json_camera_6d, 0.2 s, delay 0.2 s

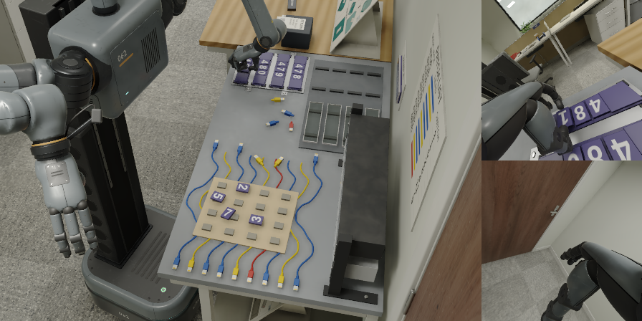R -290 110 1016, 0 68 73, 31 69 -65, 96, tips 17 -13 122, 29 106 123, 6 107 125, -18 107 121. L 11 -336 2062, -1 64 77, 100 3 -2, 18, tips 17 -22 108, 26 -70 110, 6 -45 64, -14 -42 57. Base. Camera 1296, -1 -68 -73
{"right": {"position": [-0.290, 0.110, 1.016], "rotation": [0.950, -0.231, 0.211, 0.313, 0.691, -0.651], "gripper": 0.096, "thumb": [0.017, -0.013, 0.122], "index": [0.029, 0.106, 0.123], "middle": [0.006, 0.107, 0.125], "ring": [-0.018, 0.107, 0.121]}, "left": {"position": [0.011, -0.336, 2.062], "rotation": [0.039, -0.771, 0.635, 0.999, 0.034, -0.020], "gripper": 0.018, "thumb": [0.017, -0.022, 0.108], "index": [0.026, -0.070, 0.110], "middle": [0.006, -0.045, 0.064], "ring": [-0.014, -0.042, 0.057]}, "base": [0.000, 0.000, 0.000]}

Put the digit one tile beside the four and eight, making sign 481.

{"right": {"position": [-0.290, 0.110, 1.016], "rotation": [0.950, -0.231, 0.211, 0.313, 0.691, -0.651], "gripper": 0.096, "thumb": [0.017, -0.013, 0.122], "index": [0.029, 0.106, 0.124], "middle": [0.006, 0.107, 0.125], "ring": [-0.018, 0.107, 0.121]}, "left": {"position": [0.011, -0.331, 2.067], "rotation": [0.041, -0.777, 0.628, 0.999, 0.035, -0.022], "gripper": 0.003, "thumb": [0.018, -0.028, 0.106], "index": [0.026, -0.063, 0.107], "middle": [0.006, -0.045, 0.064], "ring": [-0.013, -0.042, 0.057]}, "base": [0.000, 0.000, 0.000]}
